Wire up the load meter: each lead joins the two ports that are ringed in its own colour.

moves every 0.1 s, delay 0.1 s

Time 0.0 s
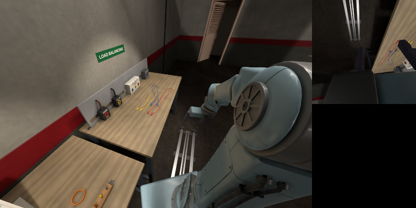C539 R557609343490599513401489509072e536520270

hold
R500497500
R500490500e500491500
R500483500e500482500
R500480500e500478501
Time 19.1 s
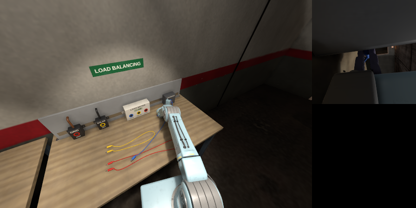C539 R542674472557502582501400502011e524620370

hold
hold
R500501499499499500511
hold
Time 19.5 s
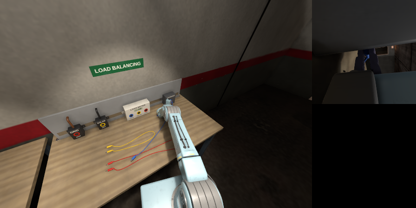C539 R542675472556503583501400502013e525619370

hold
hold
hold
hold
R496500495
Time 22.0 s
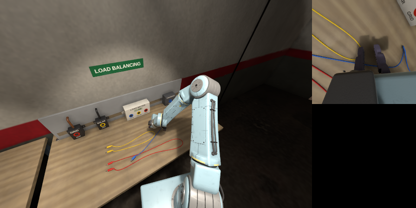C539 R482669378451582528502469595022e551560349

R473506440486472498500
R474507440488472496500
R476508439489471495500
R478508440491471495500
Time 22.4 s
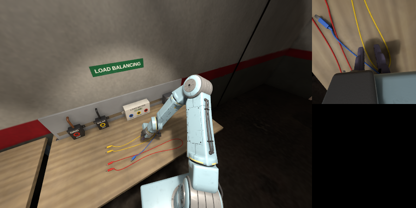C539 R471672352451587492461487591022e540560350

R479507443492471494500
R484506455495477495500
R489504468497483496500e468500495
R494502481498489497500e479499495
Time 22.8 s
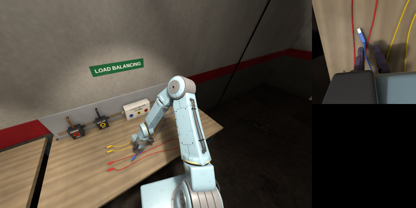C539 R464675332465588469431498573022e523560349

R496501490499494499500e488500497
R499501496499498500500
hold
hold
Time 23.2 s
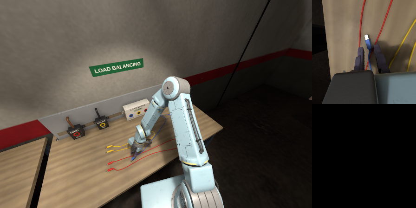C539 R463675329468588466427500569022e520560348

R500500500
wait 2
R500506500501496499500
R499513500502493498500
R498518500502494499500
R499518500501496500500
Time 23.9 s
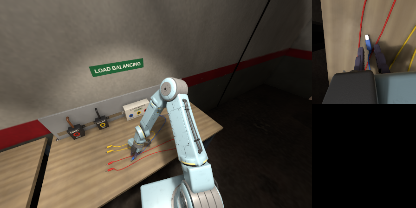C539 R463679329472590466423500564022e516563349

R500514501
R499508501
hold
hold
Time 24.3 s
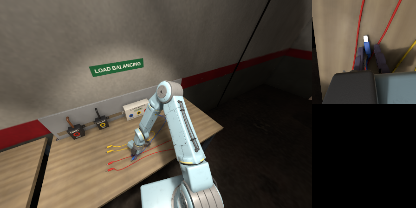C539 R462684329472590465422500562022e514567352

R500500500500500500478
hold
hold
hold
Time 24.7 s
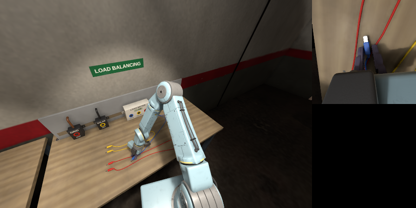C539 R462684329472590465422500562012e514567352

hold
hold
hold
hold
R500490500
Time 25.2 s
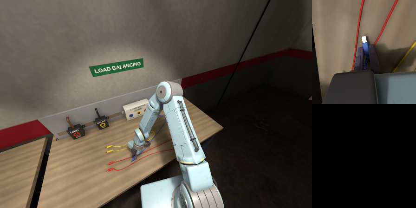C539 R462684329472590465422500562011e514567352

R499480502500501500500
R496474512502509503500
R491474524503517506500
R490480532505523508500
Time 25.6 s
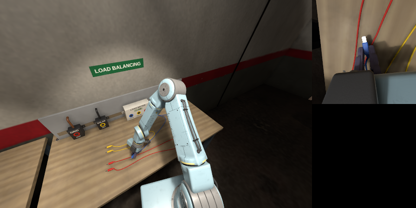C539 R461676333467589470428496569011e521559348

R488488537507526509500
R488492538510526509500
R489493538512526508500
R491494537514525507500
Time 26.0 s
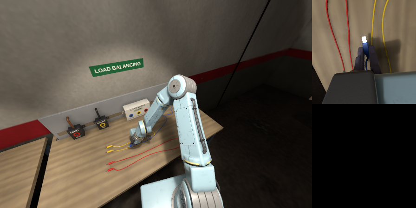C539 R456670349449586497459479589011e527558348

R491495538516525506500e491501499
R492496536517524503500e480501497
R493497535518524501500e469500494
R494497534519524499500e460501492
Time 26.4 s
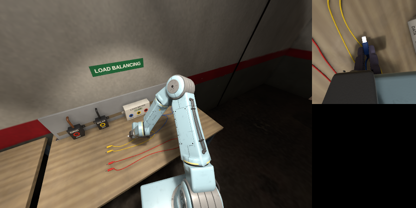C539 R453668363447579531492459591011e523559348

R495497533519523498500
R495497533520523495500
R496498532520523493500
R496499530519522491500
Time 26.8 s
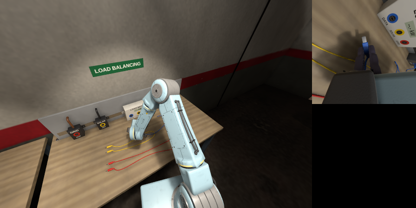C539 R451666380471564571522433571011e500562342

R497499529519521490500e453522489
R497499528518521488500e455527490
R497499527517522487500e455531489
R497499525517521485500e457535489
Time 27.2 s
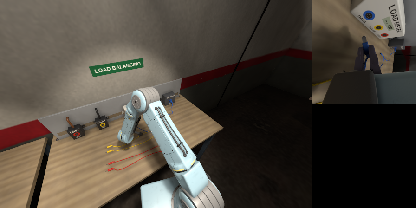C539 R450666393505545589528414542011e481572338

R498499524516521484500e460541491
R497500524515521483500
R497500522514520483500
R497500516510516485500
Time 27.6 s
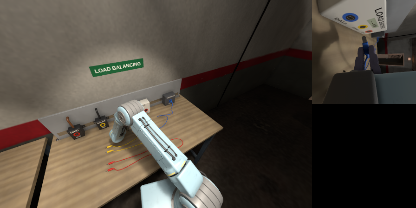C539 R449665402537522590518403517011e469586336

R498500511507511489500
R499499507504507493500
R499500503502504496500
hold
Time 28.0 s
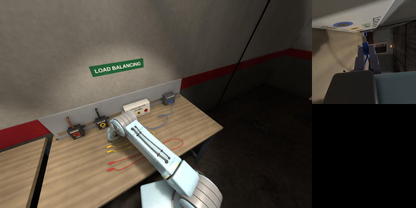C539 R448665408557504582502400503011e461602334

R500500501501500500500
R500500501
hold
hold
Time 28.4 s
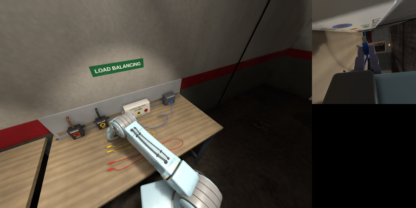C539 R448665408557503582501400502011e461602334

R499508502
R497516505
R496521508500500499500
R495522509
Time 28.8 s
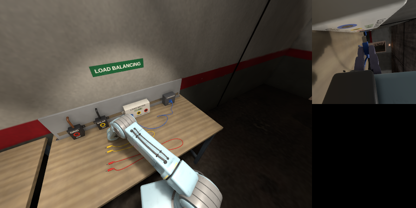C539 R447670410557503582501400502011e460609335

R495515510
R495506510
R495501508
R495500507
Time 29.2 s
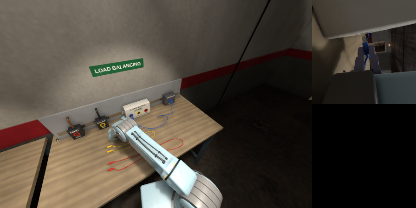C539 R445675414557502582500400502011e461616337

R497500506
R498500505
R498500503
hold
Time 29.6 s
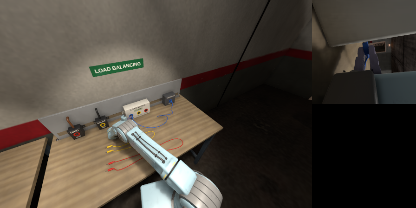C539 R444675416557502582500400502011e461618337

R499500502
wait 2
R498500504
R497500506
R497500506
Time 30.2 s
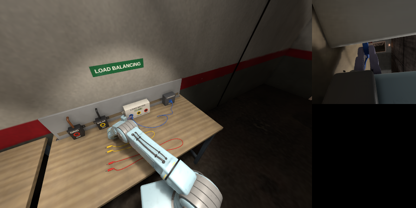C539 R444675416558502582501400502011e461619337

hold
hold
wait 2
R498500504
R497500505
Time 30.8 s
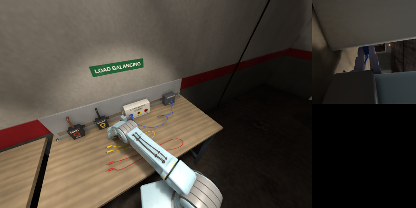C539 R443675417558502582501400502011e461620337

R497500506
hold
R497500506499498500500
hold
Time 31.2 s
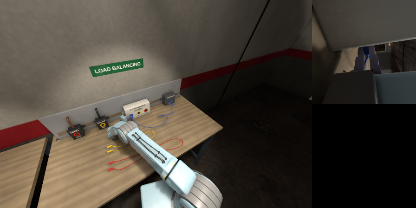C539 R443675417558502581501400502011e461621338

hold
R498500504
R499500502
R500500500
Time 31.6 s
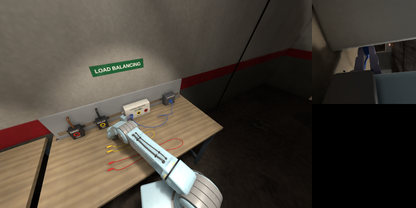C539 R443675417558502581501400502011e461620337

R501500499
hold
hold
hold
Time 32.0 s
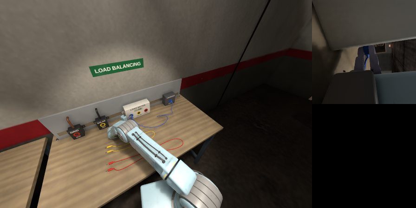C539 R444675417557503582501400503011e461619337

R501500498500500500511
hold
R500499499
hold
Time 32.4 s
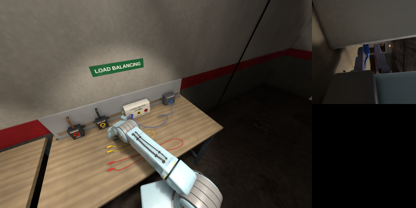C539 R444675416557503582501400503022e461618337

hold
hold
R496500496
R493499490
R489494483
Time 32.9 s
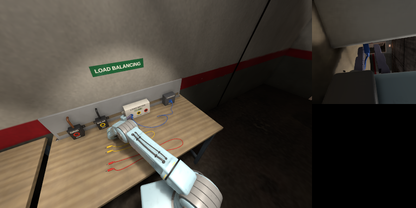C539 R442675414557503582501400503022e460618336

R488487479
R489478478498495503500
R491471480496488507500e506443494
R492474482493482510500
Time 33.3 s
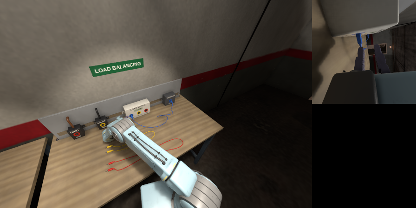C539 R437666405549507587505400505022e459602332

R490485483491478511500
R488492483490476512500
R488495482488476511500
R489497482487476510500
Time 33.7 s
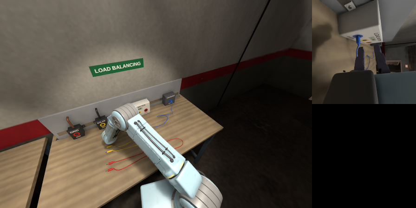C539 R432661398514526595517404524022e468581332

R488498480486476510500e533468511
R488499479484477509500
R488500479483477508500
R487502476482477507500
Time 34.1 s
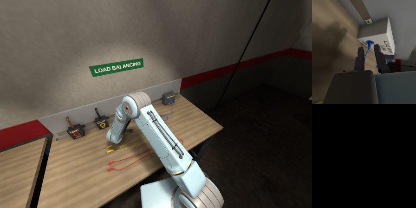C539 R427660388476547585516415551022e483568336

R488503475481479506500
R487505475480480504500
R488507474479480502500e529497516
R488509472478481501500
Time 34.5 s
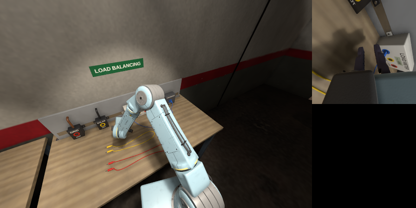C539 R422662378452563561503432573022e492564340

R489510471477482499500
R489512470477483497500
R490514471478484495500
R490516471478485494500
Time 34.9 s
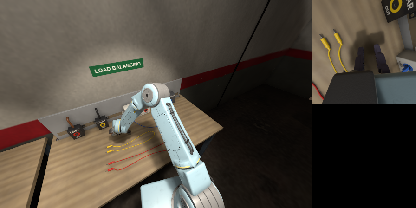C539 R417668363444581517476464590022e496564342

R490517469478486492500
R492516473481489491500e472510489
R494512478485492492500e479512494
R498509486489495494500e486510497
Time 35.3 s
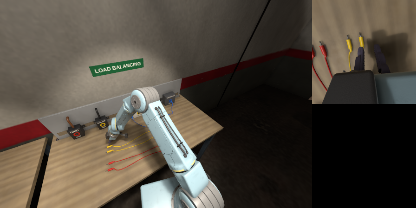C539 R414674352452587487459491591022e487566339

R498505492494497497500e492506498
R499503496e495503499
R499501499
hold
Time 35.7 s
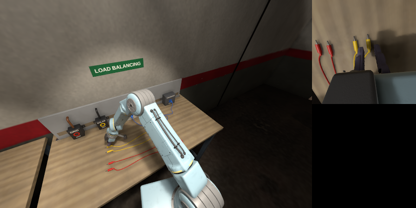C539 R413676349456587478455500589022e483569337

R500500500
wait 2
R500501500
R498508500500502499500
R496516499500504498500
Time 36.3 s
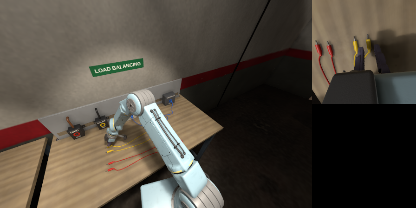C539 R413677349457588479457500590022e482570337

R496519499501503498500
R498519499
R500513501500501500500
R500508501
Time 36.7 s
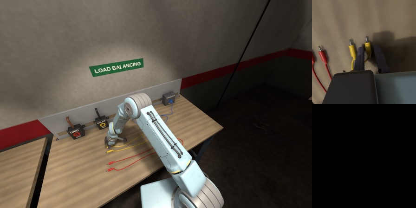C539 R412685349458588481459501591022e479575339

hold
hold
R499502500500500500478
hold
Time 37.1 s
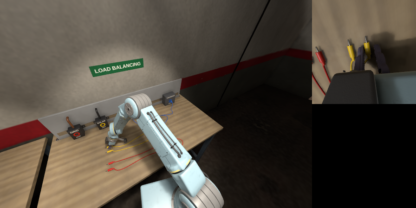C539 R411685349457588481460500592020e479576339

R500502499
hold
hold
hold
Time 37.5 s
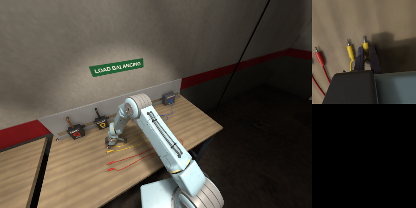C539 R411685349457588481460500592011e479576339

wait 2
R500492499
R500482500500503499500
R499476505501513497500
R498477509501523496500
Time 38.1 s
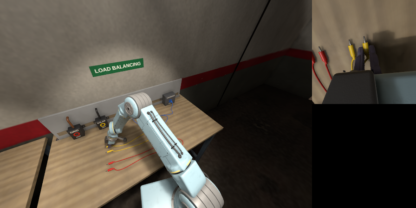C539 R411680350457589483464500593011e479570335

R498482512501527495500
R499487513501529495500
R498492512501529495500
R497493513501530495500
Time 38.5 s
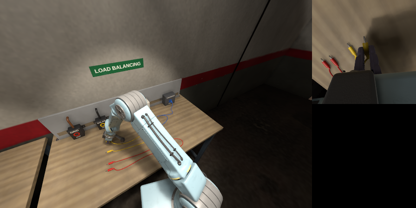C539 R411673355460592501505501600011e472564321

R496495516500529496500
R494496521500529498500
R492498526501530500500e473517473
R489498531502530501500e472524476
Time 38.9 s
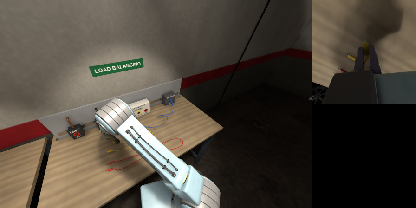C539 R409671363468593517548500588011e460567308

R486500537503529503500e472532483
R485502542505528504500
R486503536505523504500
R489502527504516503500
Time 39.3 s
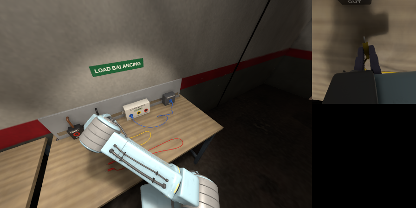C539 R403671379475591534580500560011e449582302

R494501518503509502500
R496502510502505501500
hold
R499501501
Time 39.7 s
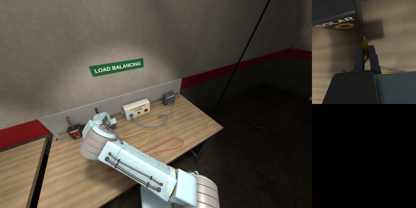C539 R400671386478589540587500549011e447588302

R500499501
hold
hold
hold
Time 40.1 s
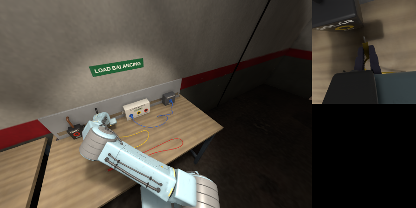C539 R400671386478589540587500549011e447588303

R492502498
R484504497501500501500
R477507496
R474507498
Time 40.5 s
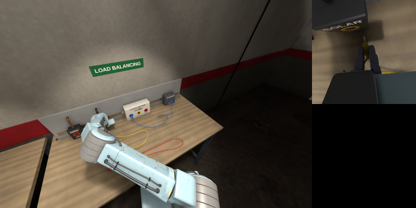C539 R395672385477588541587500549011e446591302

R481504503
R490501507
R495499509
R496501508
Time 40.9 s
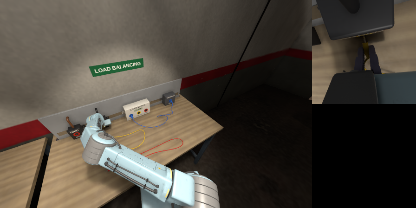C539 R388674387477588541587500549011e444600304

R496500507
R497500506
hold
hold
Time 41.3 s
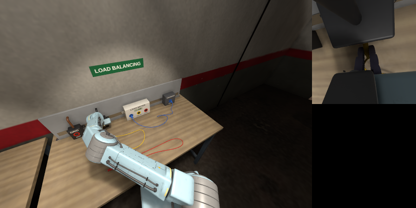C539 R387674389477589540587500549011e444602306

hold
R497500505
R496501506
hold
hold
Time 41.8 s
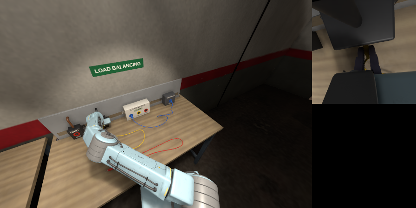C539 R387674389478589540588500548011e444603307

R498501504
hold
hold
R497501505
R496501507
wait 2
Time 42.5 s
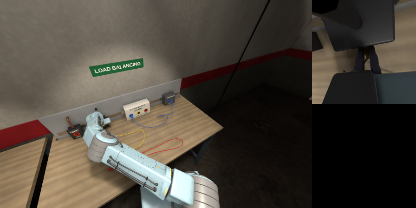C539 R386674390478589540588500548011e444603308

hold
hold
hold
R497501506
R496501507
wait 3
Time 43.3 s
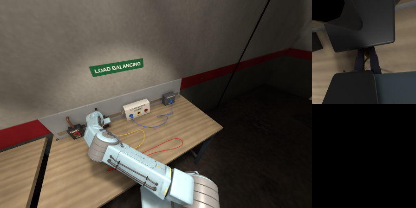C539 R386674390478589540588500548011e444604308

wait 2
R497500505
R499500503
R500500501
R501500499
hold
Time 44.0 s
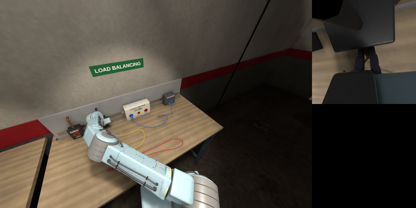C539 R387674390477589540587500549011e444602307

hold
R501500499
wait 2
R501500499500500500511
hold
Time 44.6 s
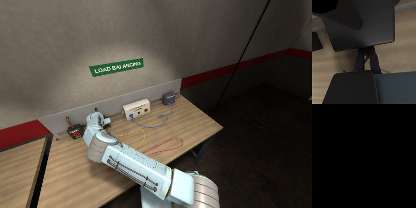C539 R387674390477588541587500549014e444602307

hold
hold
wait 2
R500493498
R502486494
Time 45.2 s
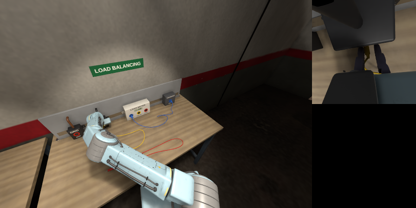C539 R387674389477588541587500549022e444601306

R511479487501495500500
R520478481501489501500e510451484
R525486480502484502500e518447495
R526498482502482501500e527451511
